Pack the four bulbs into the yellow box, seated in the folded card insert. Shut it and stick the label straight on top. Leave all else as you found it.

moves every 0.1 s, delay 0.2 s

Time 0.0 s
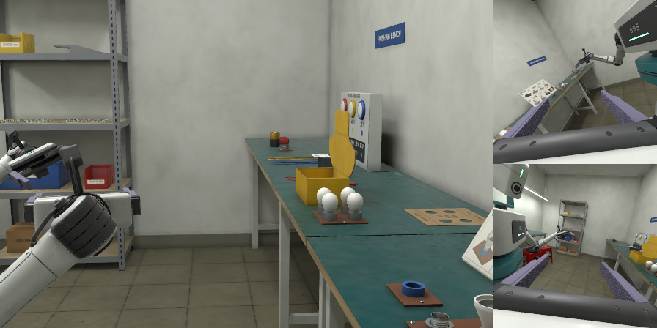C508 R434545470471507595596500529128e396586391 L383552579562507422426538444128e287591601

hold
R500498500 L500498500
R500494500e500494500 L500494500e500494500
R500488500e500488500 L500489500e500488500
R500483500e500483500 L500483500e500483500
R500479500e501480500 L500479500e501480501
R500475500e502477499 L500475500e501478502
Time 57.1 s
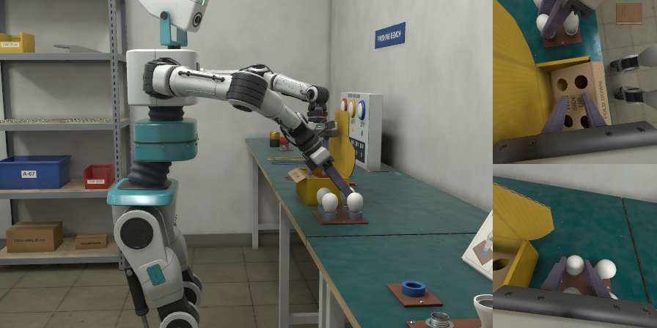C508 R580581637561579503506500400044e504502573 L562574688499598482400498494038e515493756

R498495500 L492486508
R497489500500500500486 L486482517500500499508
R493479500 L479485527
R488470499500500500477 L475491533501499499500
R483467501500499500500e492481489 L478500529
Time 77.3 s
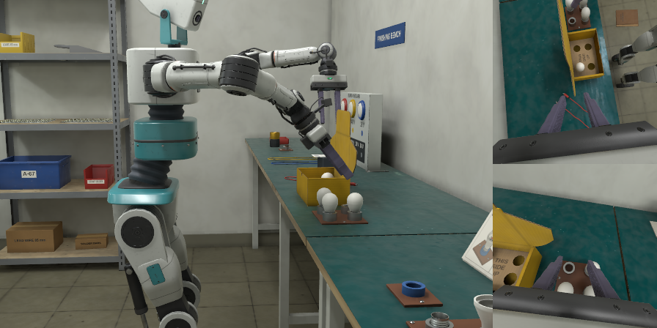C508 R577565631562579504507500400062e500493567 L580535737502597474400500493045e507478775

R502505479
R501502490
hold
hold
hold
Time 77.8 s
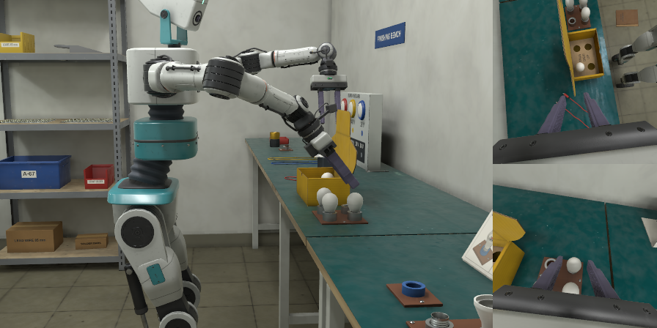C508 R578568618562579504507500400062e491494559 L580535737502597474400500493045e507478775

hold
hold
R500500501
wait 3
R502509500e504501503
R505519500e507505506
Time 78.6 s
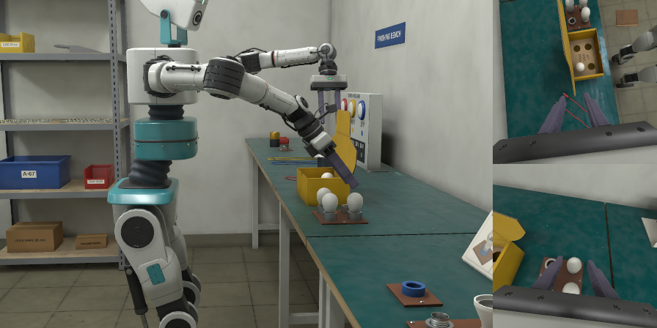C508 R578568618562579504507500400062e491494560 L580535737502597474400500493045e507478775

R508527500e509510508
R508530500e510511509
R506524501
R504514500
R502505500
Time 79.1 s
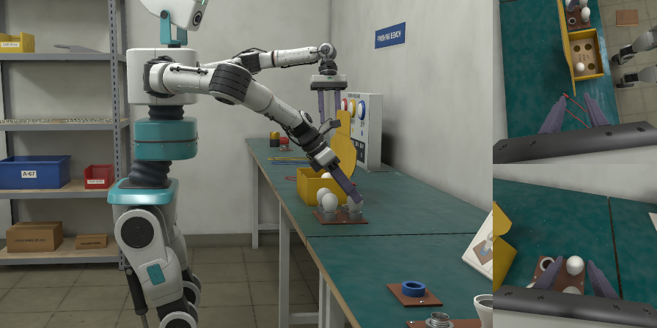C508 R581580618561579504507500400062e494498563 L580535737502597474400500493045e507478775

hold
hold
R500499500500500500479
hold
hold
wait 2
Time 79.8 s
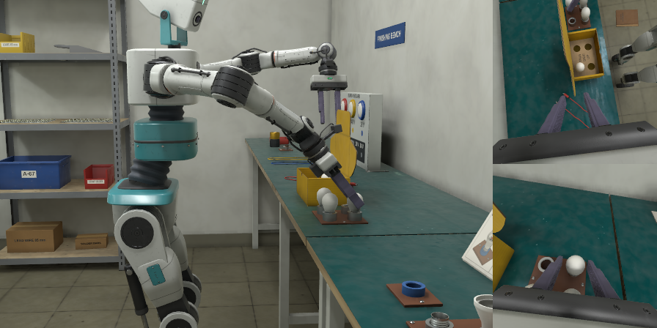C508 R582582618562579504506500400062e495499564 L580535737502597474400500493045e507478775

hold
hold
R500500500500500500496
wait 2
R500495500
R500487500
R500475500
R500466500
R500460505
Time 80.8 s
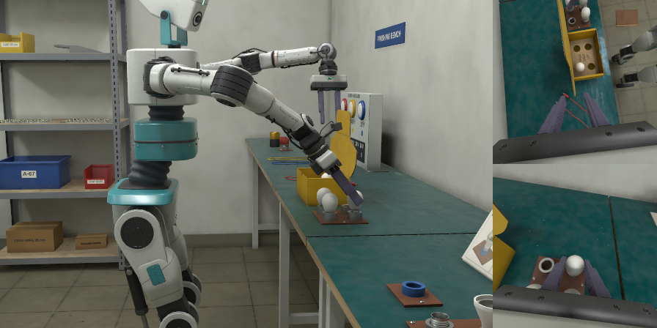C508 R582580619562579504507500400044e495498563 L580535737502597474400500493045e507478775

R499460512e502482502
R498468525e510484509
R498478536e518489517
R497489544e525495526
R497495548e527497530
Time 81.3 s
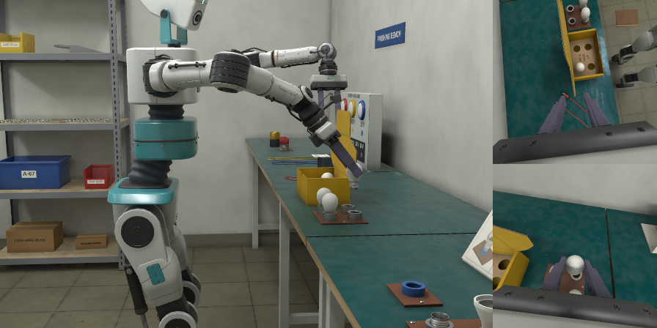C508 R582560624562579504507501400044e495490563 L580535737502597474400500493045e507478775

R496499550e527499533
R496500550e525499535
R496500550
R496500549
R496501549
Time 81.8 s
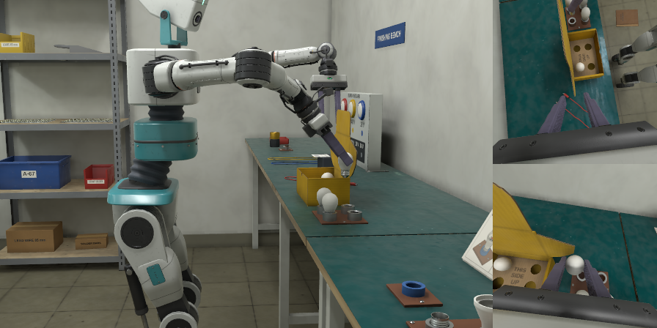C508 R580557650561579504506500400044e509488580 L580535737502597474400500493045e507479775

R496505546
R497513539
R498520529e508508527
R499521517e505509518
R500517508
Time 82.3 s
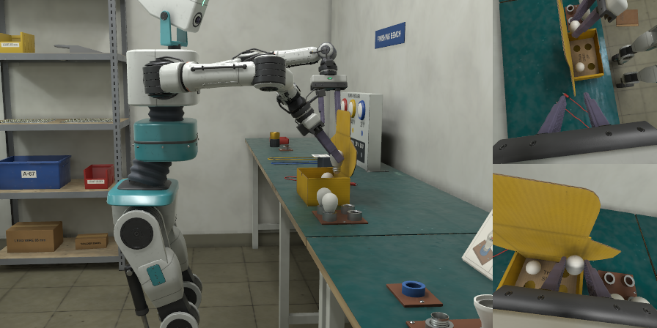C508 R578560675561579504506500400044e519491601 L580535737502597474400500493045e507479775

R499510503
hold
R499500500
hold
hold
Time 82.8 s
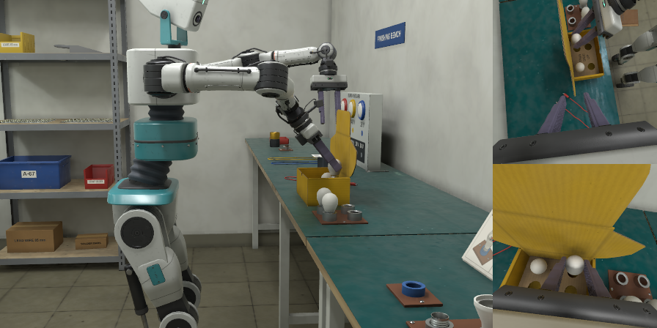C508 R578567680562579504506500400044e520495606 L580535737502597474400500493045e507478775

hold
R500506500
R500513500
R501521500
R501526499
R500526499
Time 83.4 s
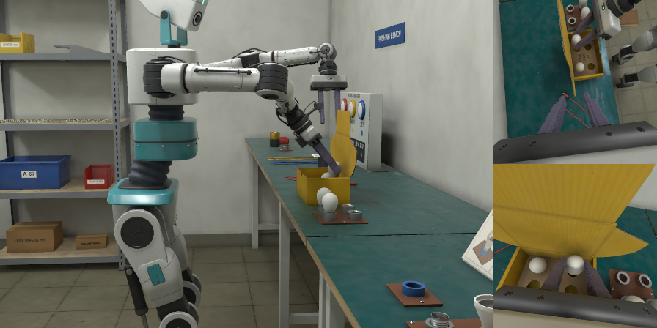C508 R577570680561579504506500400044e520497606 L580535737502597474400500493045e507478775

R500521500
R500513500
R500507500500500500511
R500502500
R500501500
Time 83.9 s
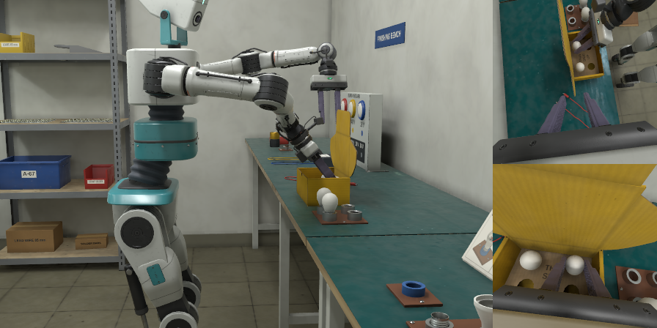C508 R578582679562579504506500400044e520504608 L580535737502597474400500493045e507478775

hold
hold
hold
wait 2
R498492500e501492500
R495483499
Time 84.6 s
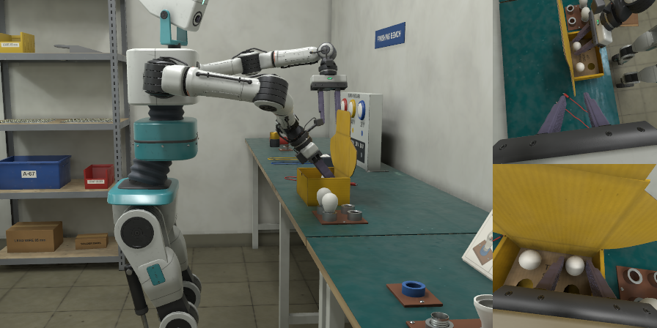C508 R578582679562579504506500400055e520504608 L580535737502597474400500493045e507478775

R493471498
R490464494500500501504
R488467484500500504500
R487477472499500506506
R486488460499500508500e488485464 Le500501500
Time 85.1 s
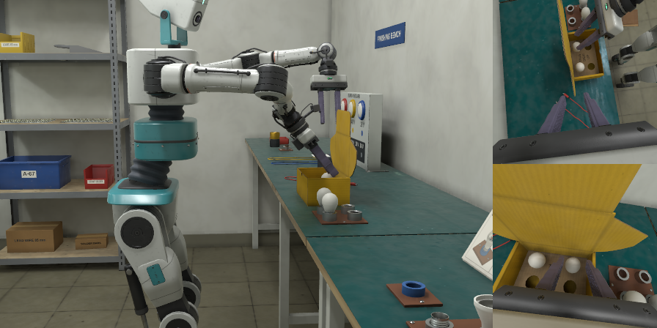C508 R574569678561579505507500400055e520497605 L580535737502597474400500493045e507478775

R484495452499500510507e483488458
R483499449499500510500e479493456
R483501450499501509500e477495459 L500500500
R484505452499501507500e475498461
R487508456499500505500e475501466
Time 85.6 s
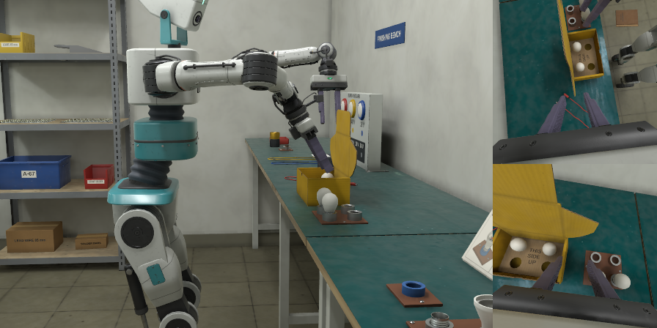C508 R565564654548588503507500400062e512490584 L580535737502597474400500493045e507478775

R490509467
R494507479
R498504491
R499502497
hold
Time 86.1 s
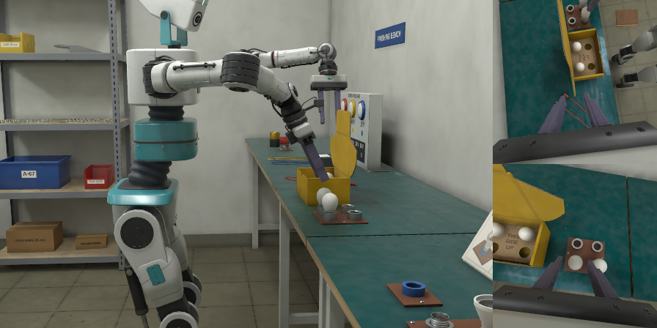C508 R560568636543590503507500400062e500490568 L580535737502597474400500493045e507479775

hold
R501505500
R503512500
R504521500
R504527500
R504526501
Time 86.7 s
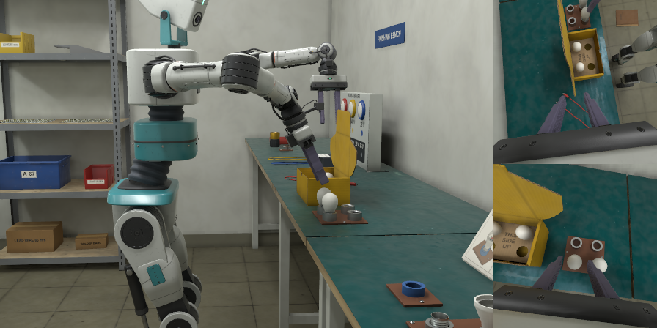C508 R560570636542591502506500400062e500492568 L580535737502597474400500493045e507479775

R504520501
R503513500
R502507500e502499502
R501503500e501499501
hold
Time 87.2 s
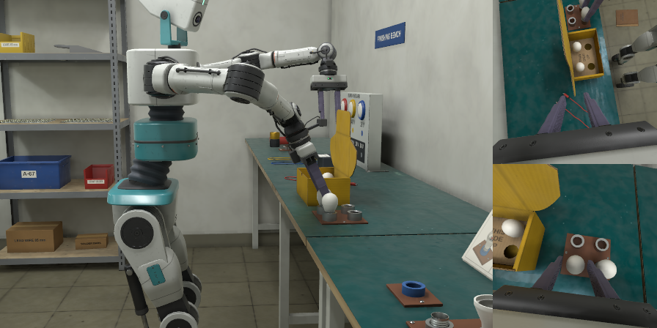C508 R562582636542591502506500400062e502498570 L580535737502597474400500493045e507479775

hold
R500500500500500500479
hold
hold
hold
hold
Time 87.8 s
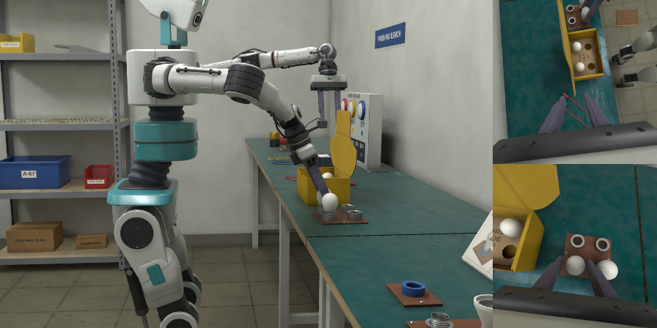C508 R562583636542590502506500400062e503497571 L580535737502597474400500493045e507479775

hold
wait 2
R499494500
R499486500
R500473500
R500462501
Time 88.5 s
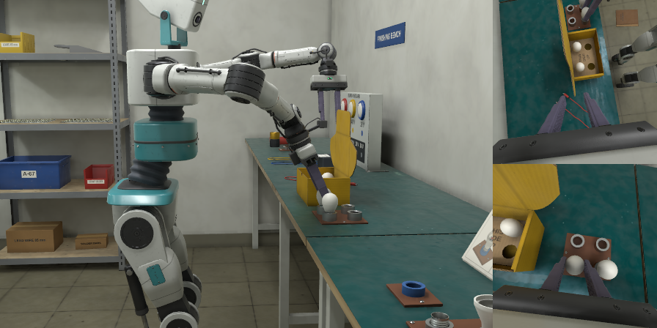C508 R562582636543590502506500400044e502497571 L580535737502597474400500493045e507479775

R500457508e501479502
R500460517e507479509
R500470530e516484521
R499482541e522490530
R499491550e526494540
